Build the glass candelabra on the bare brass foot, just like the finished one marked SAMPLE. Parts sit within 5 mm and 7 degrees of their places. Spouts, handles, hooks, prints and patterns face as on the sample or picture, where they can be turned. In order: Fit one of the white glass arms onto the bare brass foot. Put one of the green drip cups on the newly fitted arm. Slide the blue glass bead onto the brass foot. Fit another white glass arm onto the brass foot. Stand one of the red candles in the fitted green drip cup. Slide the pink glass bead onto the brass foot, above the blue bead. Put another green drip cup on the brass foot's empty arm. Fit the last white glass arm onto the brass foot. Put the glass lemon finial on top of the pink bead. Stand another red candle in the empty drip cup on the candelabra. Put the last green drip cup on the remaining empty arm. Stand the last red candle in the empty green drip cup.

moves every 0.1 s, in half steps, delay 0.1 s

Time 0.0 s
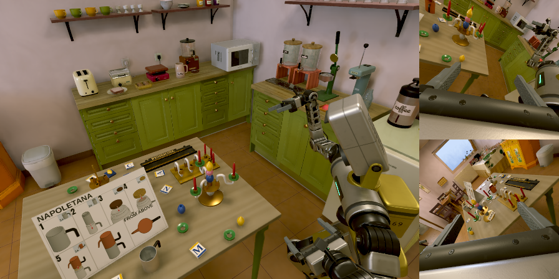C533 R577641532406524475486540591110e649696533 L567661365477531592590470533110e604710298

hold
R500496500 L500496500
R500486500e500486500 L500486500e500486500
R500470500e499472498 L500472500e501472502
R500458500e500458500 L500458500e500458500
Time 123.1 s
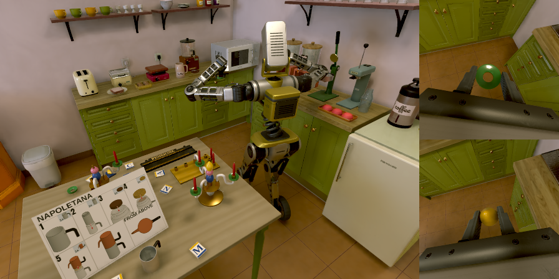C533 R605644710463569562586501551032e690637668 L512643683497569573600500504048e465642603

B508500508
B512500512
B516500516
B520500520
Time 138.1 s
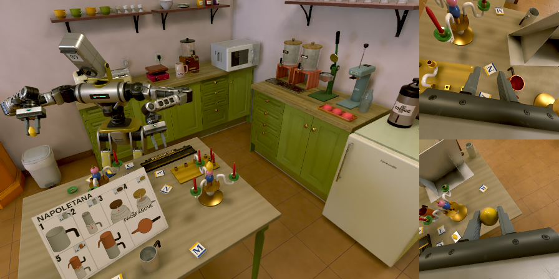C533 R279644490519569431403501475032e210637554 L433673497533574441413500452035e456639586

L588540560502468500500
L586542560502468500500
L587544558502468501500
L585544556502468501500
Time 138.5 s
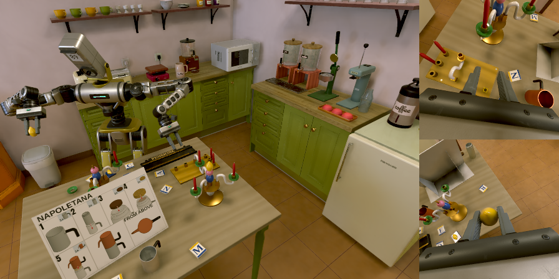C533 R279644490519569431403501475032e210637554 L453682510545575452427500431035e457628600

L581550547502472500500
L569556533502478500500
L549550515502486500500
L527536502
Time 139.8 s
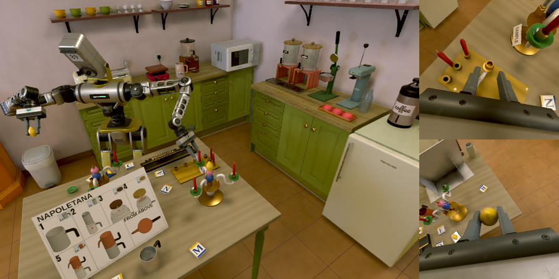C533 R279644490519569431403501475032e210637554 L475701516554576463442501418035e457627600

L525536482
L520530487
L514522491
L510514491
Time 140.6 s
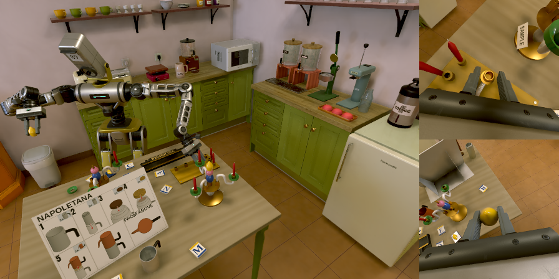C533 R279644490519569431403501475032e210637554 L481711511554576463442501418035e457635594

L500500500500500500474
L500500500
hold
hold
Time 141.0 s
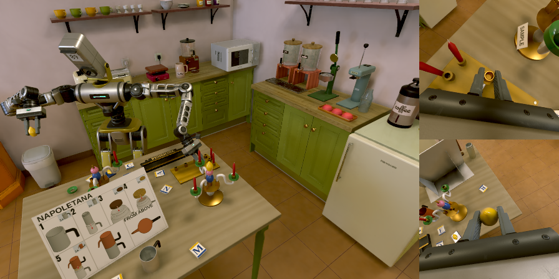C533 R279644490519569431403501475032e210637554 L481711511554576463442501418019e457635594

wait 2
L500484500
L498464499
L491438498500504500500
L478422495498508500500
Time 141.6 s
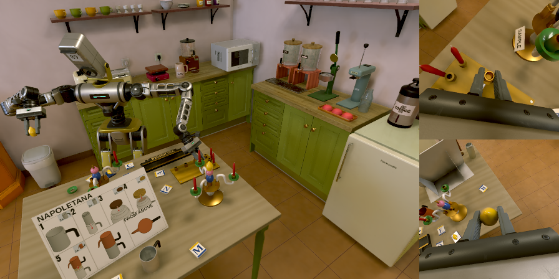C533 R279644490519569431403501475032e210637554 L481705511554576463442502419019e457633595

L452426487500518500500
L426438480500530500500
L411448478500534500500
L406452475500536500500e501504506
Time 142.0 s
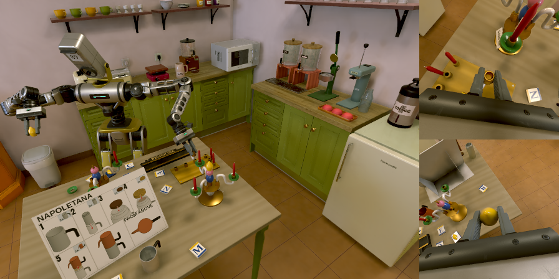C533 R279644490519570431403501475032e210637554 L469690508547575454429501429019e457628600

L406454475500536502500
L406454475500536502500
L404456477500538500500
L404454475500538500500
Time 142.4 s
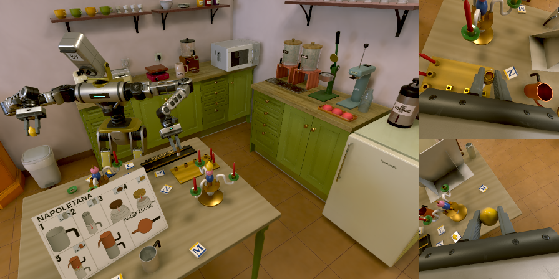C533 R279644490519569431403501475032e210637555 L448680502533576443413501451019e457628600

L404454475500536500500
L402456477500536500500
L402458477498536500500
L402462477498536500500
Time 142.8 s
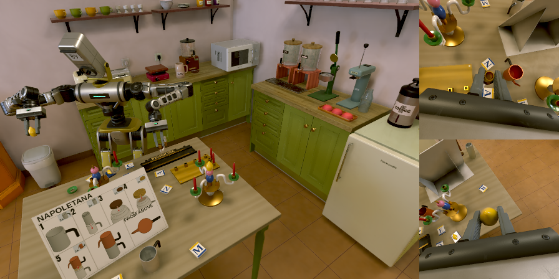C533 R279644490519570431403501475032e210637555 L426670497516576437403502477019e457633594

L400464478500536500500
L398464478500538502500
L398464478500538502500
L400466478500536500500
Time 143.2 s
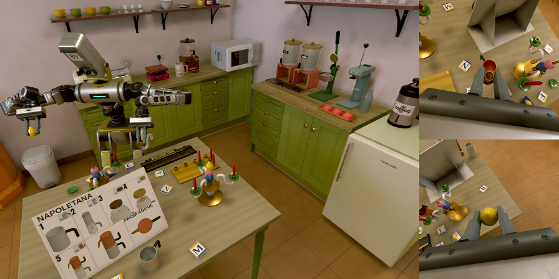C533 R279644490519569431403501475032e210637555 L405662493497575434400501505019e455640580

L398470478500536500500
L397472479500536500500
L397472479498536500500
L397474481498536500500
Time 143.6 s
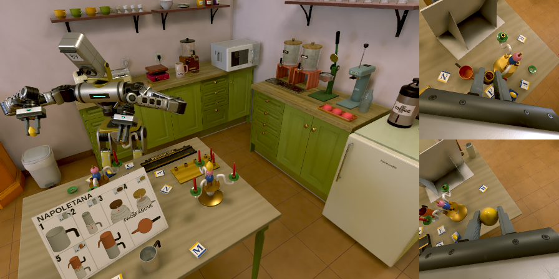C533 R279644490519569431403501475032e210637555 L382655488480576438405501532019e448645562

L399478480500536500500
L399482480500536500500
L399488482500536502500
L404494483500536502500
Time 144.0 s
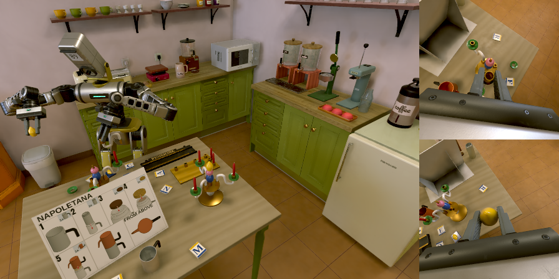C533 R279644490519569431403501475032e210637555 L360651484464576446418501557019e435646546

L408500484498536500500
L411508488498536500500
L417518488498536500500
L421530488500536502500
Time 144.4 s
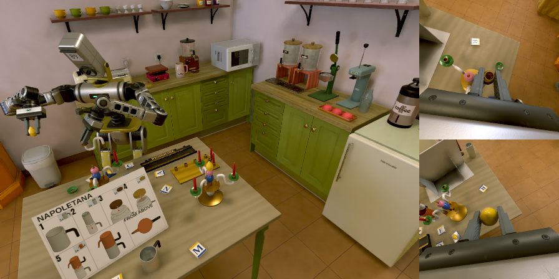C533 R279644490519569431403501475032e210637555 L340652481450575457436501577019e423647535

L430546490500536502500
L437560492500536500500
L443576495500536500500
L452586495498536500500
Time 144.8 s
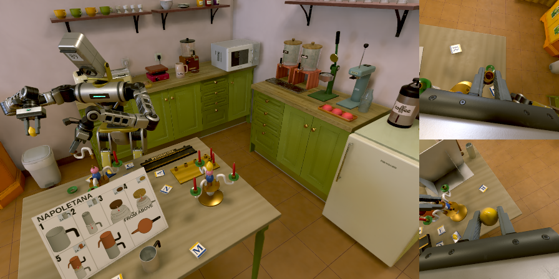C533 R279644490519569431403501475032e210637555 L324663478440575473460501592019e412652531

L468592493498532500500
L486586493500528500500
L504562493500518500500
L517536494
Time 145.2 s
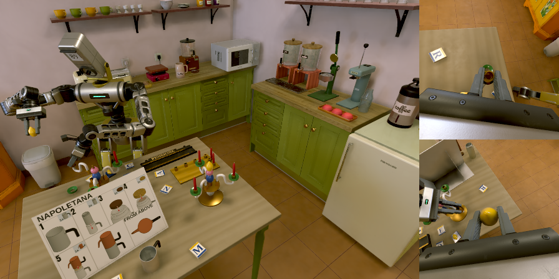C533 R279644490519569431403501475032e210637555 L319682477435575487482501598019e406660531

L516516496
L508504498500500500500
hold
L500498500
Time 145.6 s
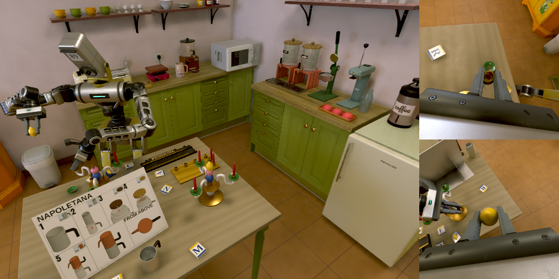C533 R279644490519569431403501475032e210637555 L321685476435575488483501599019e407662532

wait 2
L500502500
L498508499500500498500
L498512499
L498510500
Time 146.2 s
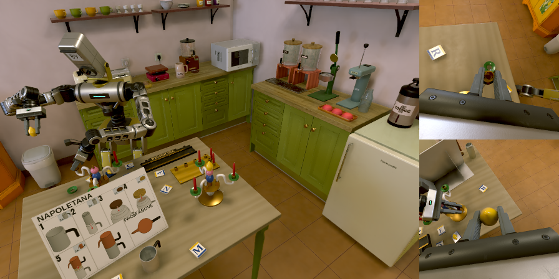C533 R279644490519569431403501475032e210637555 L321686476435575488483501599019e406662532

L500510500
L502512500
L502512500
L500512500
